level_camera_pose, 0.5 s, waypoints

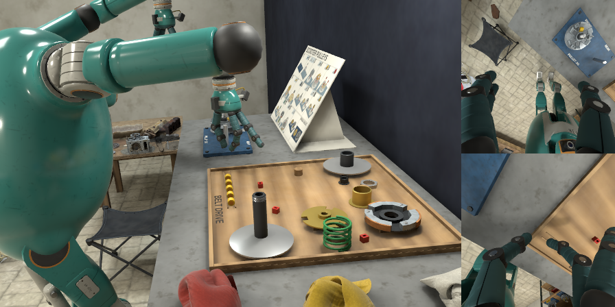R -30 359 1079, 0 100 -1, 72 -1 -69, 63, tips 0 -19 147, 12 102 130, -12 21 147. L -223 157 1469, 0 100 0, 66 0 -75, 126, tips 0 75 145, 12 -74 147, -12 -74 147. Base. Camera 441, -2 34 94, 100 7 0
R493590520500600499572499431063t500500500i500500500m500500500 L444539617500600500566500425126t500500500i500500500m500500500 B500500500

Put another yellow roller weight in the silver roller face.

R493596501500600500565500424065t500499500i500502498m500499499
